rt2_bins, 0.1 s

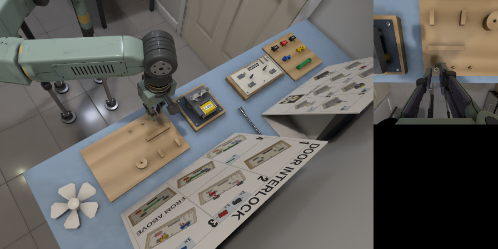R 694 229 46, -1 0 -100, 21 -98 0, 17. Camera 979 96 642, -32 31 -90, 42 89 16

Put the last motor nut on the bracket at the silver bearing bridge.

0 128 128 125 128 128 128 219
